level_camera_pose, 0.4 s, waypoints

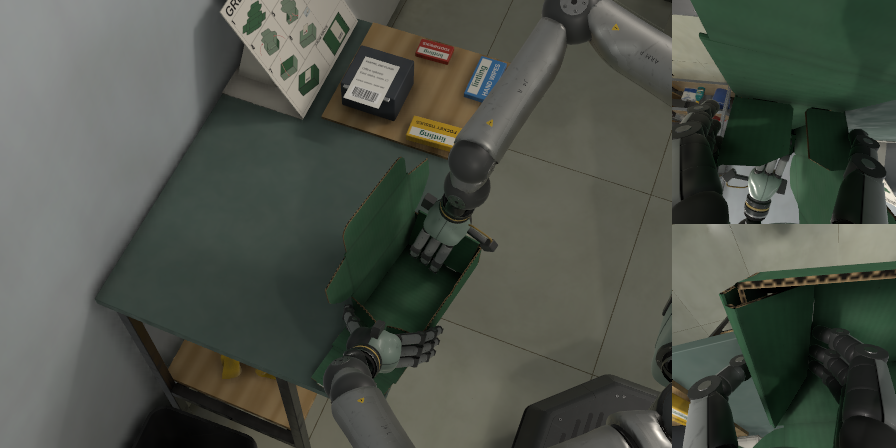R 114 1542 861, -16 98 10, -56 -1 -83, 55, tips 0 -36 144, 23 40 146, 0 36 147, -23 36 147. L 24 1533 688, 32 65 69, -91 1 41, 126, tips 0 85 140, 23 -78 144, 0 -80 143, -23 -80 143. Base. Camera 2371, -4 86 51, 100 5 0
R529885465484598510444499417055t500500500i500500500m500500500r500500500 L506883422532565569409501541126t500500500i500500500m500500500r500500500 B500500500

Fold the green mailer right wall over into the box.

R529881466459589522444494417050t500504500i500497500m500497500r500497500 Lt500498501i500496498m500498499r500498498
